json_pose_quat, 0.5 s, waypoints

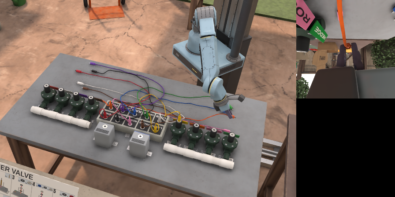R 325 578 101, -37 43 -82, -60 -79 -13, 13. Base. Camera 1264 1303 1268, -39 -60 -69, -85 52 3
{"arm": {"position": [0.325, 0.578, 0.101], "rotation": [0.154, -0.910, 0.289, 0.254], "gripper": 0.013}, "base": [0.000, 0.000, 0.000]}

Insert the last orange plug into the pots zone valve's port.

{"arm": {"position": [0.385, 0.558, 0.187], "rotation": [0.112, -0.984, 0.137, 0.015], "gripper": 0.000}}
